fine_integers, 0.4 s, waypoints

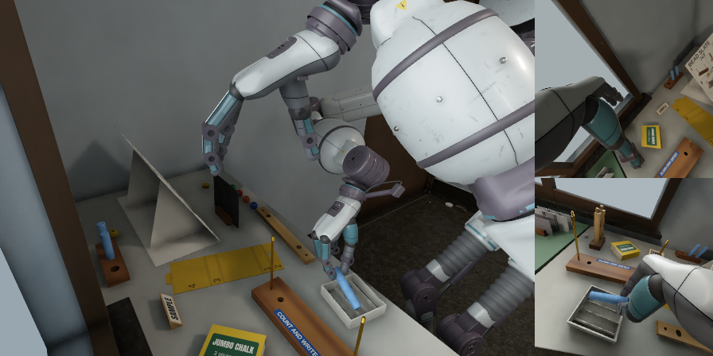R 571 107 857, -7 27 -96, 98 22 -1, 4, tips 22 40 153, 24 74 155, 9 56 78. L 771 205 1210, 0 0 -100, -100 0 0, 119, tips 22 14 152, 30 -130 154, 6 -130 154. Base. Camera 874 630 1400, -21 -86 -46, -97 23 2
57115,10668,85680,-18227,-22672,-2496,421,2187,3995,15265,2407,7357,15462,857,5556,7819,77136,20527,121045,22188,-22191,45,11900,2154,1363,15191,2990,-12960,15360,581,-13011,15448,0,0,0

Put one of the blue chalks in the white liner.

57479,11881,85140,-18222,-22673,-2504,0,2502,5296,14869,2554,6204,15111,856,5557,7807,77145,20528,121039,22186,-22191,44,11900,2154,1363,15191,2990,-12960,15360,581,-13011,15448,3,3,0
